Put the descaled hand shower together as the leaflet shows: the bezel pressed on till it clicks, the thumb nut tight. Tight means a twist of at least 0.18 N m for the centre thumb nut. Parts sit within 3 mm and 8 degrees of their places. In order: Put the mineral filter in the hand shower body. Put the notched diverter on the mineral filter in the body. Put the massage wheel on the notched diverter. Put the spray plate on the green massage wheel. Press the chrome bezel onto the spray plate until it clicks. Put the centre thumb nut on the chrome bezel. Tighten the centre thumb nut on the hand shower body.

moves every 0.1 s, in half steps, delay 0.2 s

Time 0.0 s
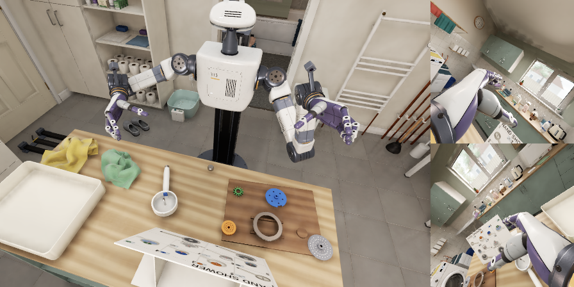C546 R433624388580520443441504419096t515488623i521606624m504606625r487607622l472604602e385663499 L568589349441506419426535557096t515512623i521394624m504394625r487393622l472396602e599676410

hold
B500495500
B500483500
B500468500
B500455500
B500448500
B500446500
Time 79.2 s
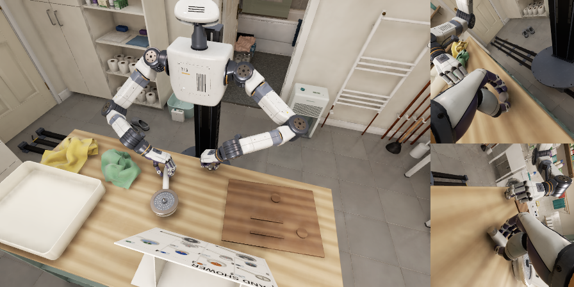C546 R450708397515591461598490515025t515526624i521566625m504565626r488563622l473564609e374682474 L501708409500600500587500450027t515476624i524436625m506434625r490460566l479461560e593662430

Rt501512497i500492498m500494498r500498499 L500460500t500498500i500499500
R500500500i500494498m500496498r500497499 L500448500t501492498i499501499m500502499r500500499l500500499
Rt501512497i500493499m500495499l500499500 L500448500t501490498i499502499m500503499r500500497l501500497
Rt501513497m500495499 L500460500i499504499m500504499
Rt501515496i499492498m500494498l500499500 L500478500t500492499i500505499m500505499r500500497l501499497
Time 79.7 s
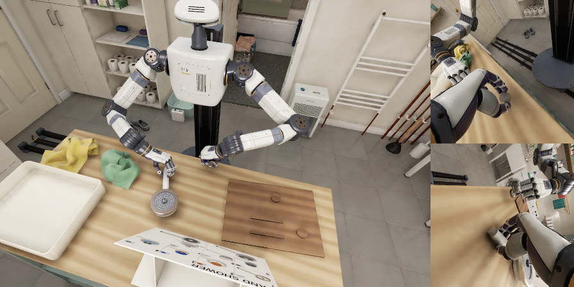C546 R450708397515591461598491515022t515528624i521564625m504565625r487560622l473562609e374682474 L501699409500600499587500450024t515475624i523437625m506434625r490460565l479461559e593659428

Rt501517495i499491497 Lt500490498i499506498m500506498r500500497l501500497
L500498500r500500497l500500498
Lt501488497i499506498m500506498r500500497l500500498
L500500500t501487497r500500497l500500498
L494500494500496500500i499506499m499506498l500499498
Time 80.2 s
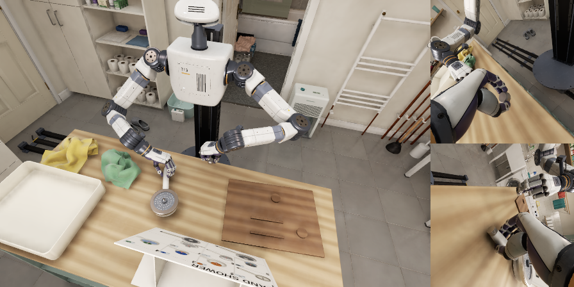C546 R450708397515591461598490515021t515528624i521564625m504564625r487560622l473561609e374682474 L501695409500600500587500450023t515474624i523438625m507435625r490460560l479461555e593658427

L485496483500486500500t501487497m499507498r500499498l500499498
L472490470500476500500i499507498
L461486459500468500500t501486497l500499499
L456484453500464500500r499499499
L454484452500462502500t501485496l500499499
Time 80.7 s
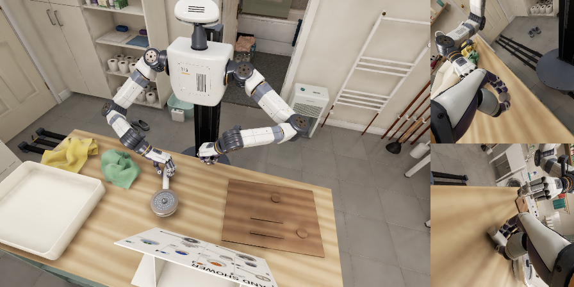C546 R450708397515591461598491515021t515528624i521564625m504564625r487560622l473561609e374682474 L497693405500600500592500460022t515474624i523439625m506435625r491459557l479459552e590658425

L454486452500462502500t501484496i499507498m500508497r499499499
L454486452500462500500i499508498r500498499
L454488452498462500500
L454488450498462500500e466494475
L454490452500462500500
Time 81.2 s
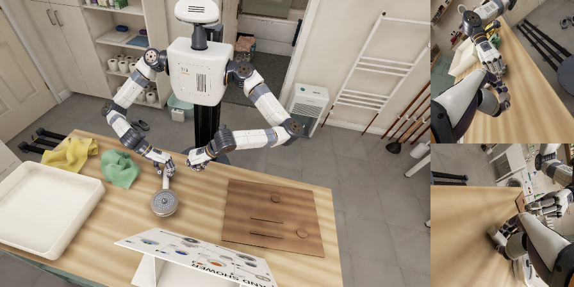C546 R450708397515591461598491515021t515528624i521564625m504564625r487560622l473561609e374682474 L485690392500600501600500493022t515473624i524439625m506435625r490457556l478458551e581659418

L454492452500462500500
L454494452498462500500
L454496452498462500500
L454498452498462500500
L454500454498462500500
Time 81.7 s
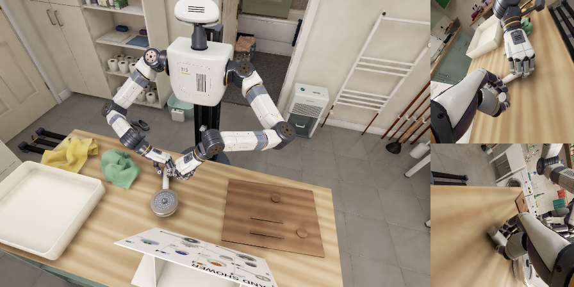C546 R450708397515591461598491515021t515528624i521564625m504564625r487560622l473561609e374682474 L473688380500600501596500527022t515473624i524439625m506435625r490457556l478458551e570658412

L454500454498462500500
L454500452500462500500
L456502451500464500500
L456504453498464500500
L463512461498470500500
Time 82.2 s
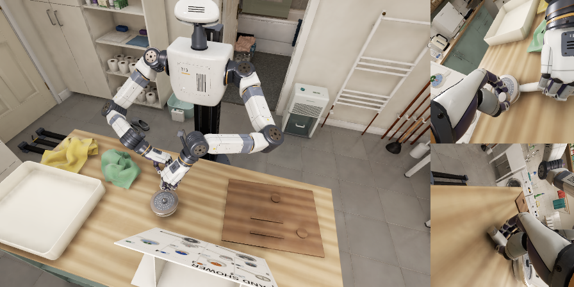C546 R450708397515591461598491515021t515528624i521564625m504564625r487560622l473561609e374682474 L461688367500600501582499558022t515473624i524439625m506435625r490457556l478458551e555659407

L474524474498480500500
L487528487498488500500
L496518494
L500506498
Lt502484496
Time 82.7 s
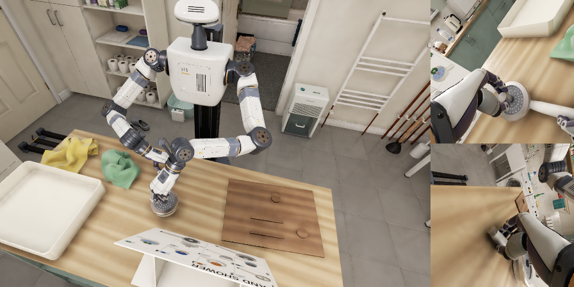C546 R450708397515591461598490515021t515528624i521564625m504564625r487560622l473561609e374682474 L454692360500600500569500573022t515473624i524439625m506435625r490457556l478458551e547660406

hold
hold
L498506500
L498512498
L498514498
L500514500
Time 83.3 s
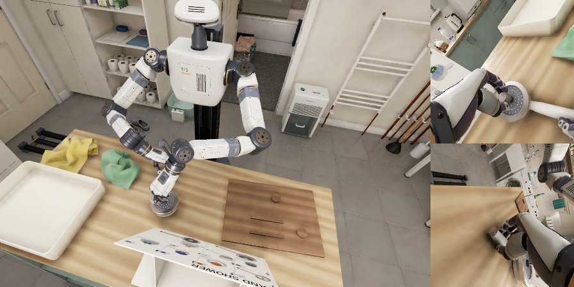C546 R450708397515591461598490515021t515528624i521564625m504564625r487560622l473561609e374682474 L454693360500600500569501573022t515473624i524439625m506435625r490457556l478458551e547661407

L500514500
L500512500
hold
hold
L500506500502526498500t502479493i498509496m500510496
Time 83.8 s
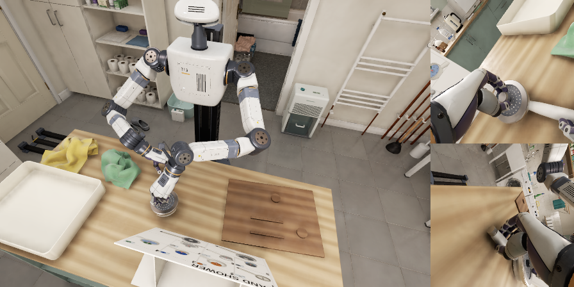C546 R450708397515591461598491515021t515528624i521564625m504564625r487560622l473561609e374682474 L454696359499600499569501573021t515473624i524439625m506435625r490457556l478458551e547662407

L502506500502556498500i498510496e512484495
L504506500500578500500t502477493i498511496m500512496
L504506502500590500500
L504506500500596500500
L504506500502598500500
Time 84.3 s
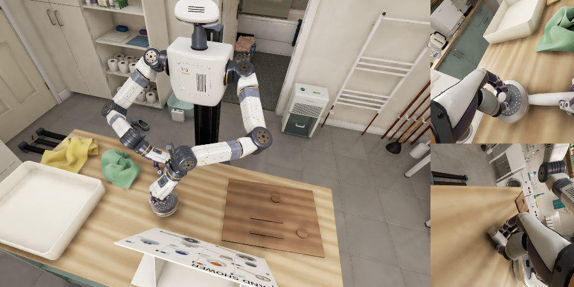C546 R450708397515591461598490515021t515528624i521564625m504564625r487560622l473561609e374682474 L454696360500600500592500540020t516473624i524440625m506436624r490457556l478458551e548659406

L504506500502598500500
L504506498500596500500
L502506498500582500500
L502506498500566500500
L502504500500538500500
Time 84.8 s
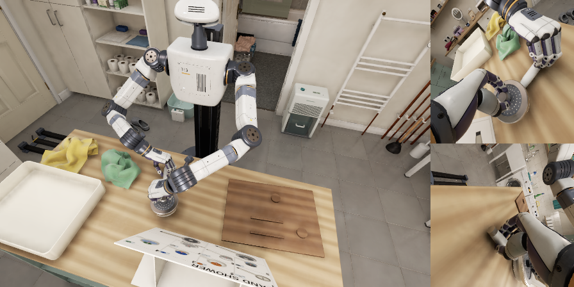C546 R450708397515591461598491515021t515528624i521564625m504564625r487560622l473561609e374682474 L455696360500600500591500458020t517473624i524440625m507436625r490457556l478458551e529653404

hold
hold
hold
L500506496502506498500t499488497i499505498m500506498
L497506492t500501500i500501500m500501500
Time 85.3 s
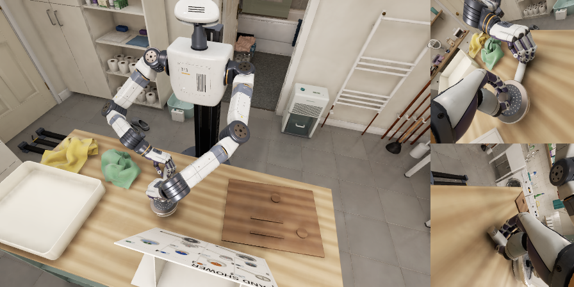C546 R450708397515591461598491515021t515528624i521564625m504564625r487560622l473561609e374682474 L455696360499600500579500438020t517473624i524440625m507436625r490457556l478458551e523650404

L497506492500478498500t500502500i500498500m500498500
L500506494498444500500t500504500i500496500m500496500
L504506496498414500500t499507500i500489500m500491500r500501502l500501501e615546503
L504502498500398502500t498506500i500488500m500492500r500503503l501503503
L500498502500396502500t498502500i499489499m500495500r500501505l501502505
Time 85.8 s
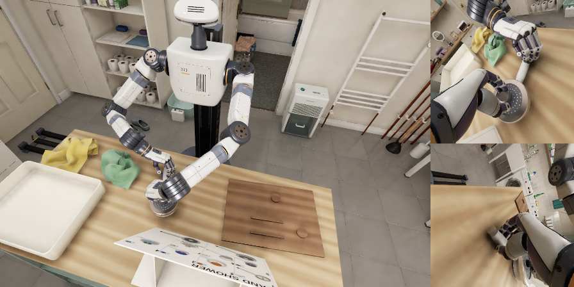C546 R450708397515591461598490515021t515528624i521564625m504564625r487560622l473561609e374682474 L454697359501600500591499458028t517477624i525435625m507433625r490457556l478458551e533655404

L498498504500400502500i499497500r500501503
L498498502500402502500i499501500r500500502l500500502e545518512
L500498502500404502500r500501505l500499503
L500500502500402502500i500502500
L500500500500398500500l500500503
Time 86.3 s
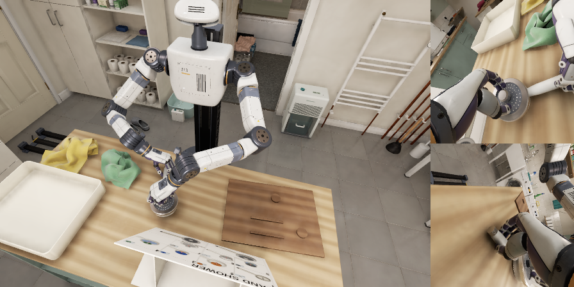C546 R450708397515591461598490515021t515528624i521564625m504564625r487560622l473561609e374682474 L455697359500600500590499544040t515480624i524425625m507426625r490459561l478461556e549660407

L498500500500394500500
L498500500500392498500r500500501
L498500500500390498500
L498500500500390498500e402502504
L500500500500398498500
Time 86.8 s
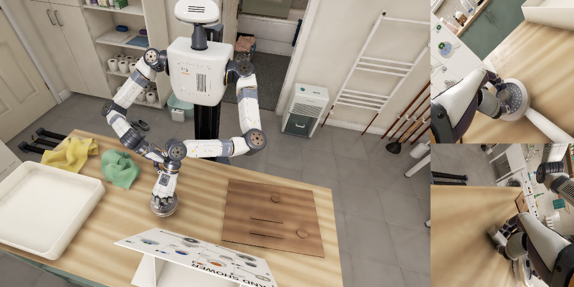C546 R450708397515591461598490515021t515528624i521564625m504564625r487560622l473561609e374682474 L455697359499600500519500598039t515480624i524427625m507426625r490460566l478461559e537664407

L500500500500416498500
L500500502502444498500
L500500502502472498500
hold
hold
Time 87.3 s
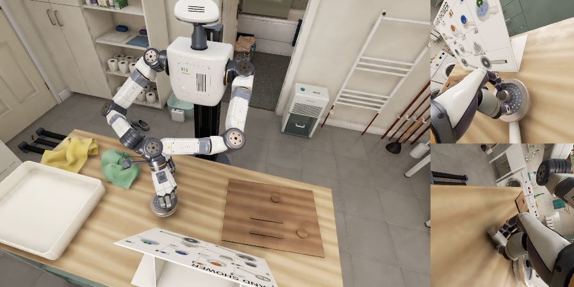C546 R450708397515591461598490515021t515528624i521564625m504564625r487560622l473561609e374682474 L455697359499600500450500587039t515480624i524427625m507426625r490460566l478461559e519663409

hold
L502502502500494498500t500495500i500504500m500504500
L506502504500490500500
L504502504500492500500t500495500i500504500m500504500
Lt500496500i500504500m500504500
